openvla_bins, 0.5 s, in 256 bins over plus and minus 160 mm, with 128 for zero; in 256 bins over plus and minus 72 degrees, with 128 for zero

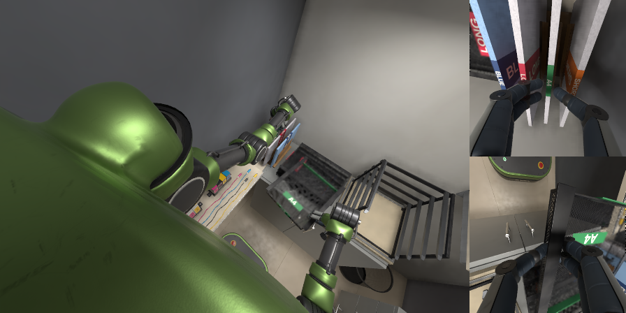R 391 310 778, -25 22 94, -72 -69 -3, 0, tips 0 -6 143, 12 12 146, -12 8 145. L 272 -189 987, 24 43 87, -74 -51 45, 17, tips 0 18 145, 12 -16 147, -12 -16 147. Base. Camera 974, 0 -55 -84

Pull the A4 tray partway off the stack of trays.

139 132 125 128 131 131 0 128 132 125 128 125 126 128 124 126 128 128 128 128 128 128 34 128 128 128 128 128 128 128 128 128 128 128 128
